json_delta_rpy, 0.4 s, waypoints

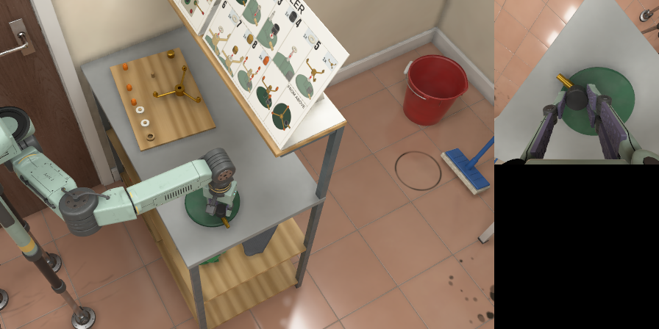R 618 -437 55, 0 0 -100, -55 83 0, 34. Base. Camera 175 -1109 1601, 33 41 -85, 80 -60 2

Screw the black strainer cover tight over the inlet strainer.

{"arm": {"position": {"x": -0.3, "y": 0.2, "z": -0.8}, "rotation": {"roll": 0.0, "pitch": 0.0, "yaw": -0.1}, "grip": 0.41}}
